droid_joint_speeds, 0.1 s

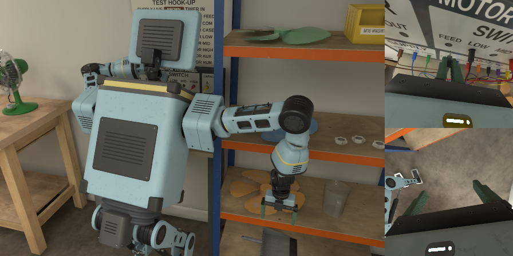R joints 50 115 -97 125 -126 19 -147, 104 -545 713, 0 -1 -100, 0 -100 1, 110. L joints 134 45 -91 115 64 -84 76, 583 202 1058, 67 6 -74, 9 -100 0, 11. Torso joints 381. Base. Camera -914 -599 1611, 83 35 -44, 37 -93 -3

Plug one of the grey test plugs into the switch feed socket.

[0.00, 0.00, 0.00, 0.00, 0.00, 0.00, 0.00, 0.00, 0.00, 0.00, 0.00, 0.00, 0.00, 0.00, 0.00, 1.00, 0.000, 0.000, 0.000, 0.00]
